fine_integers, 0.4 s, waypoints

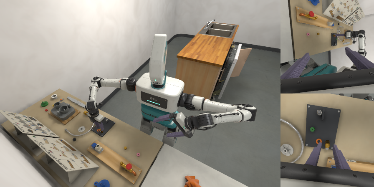R 390 -363 72, 0 0 -100, 7 100 0, 40. L 332 143 315, 8 -78 -63, 8 -62 78, 128. Base. Camera 825 302 1033, -65 -39 -65, -48 88 -5
39024,-36324,7186,1158,31380,25,4032,33198,14286,31516,22438,1348,443,12800,0,0,0

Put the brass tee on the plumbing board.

38957,-36213,4355,1159,31381,24,4032,33205,14280,31514,22438,1347,445,12800,-4,1,2
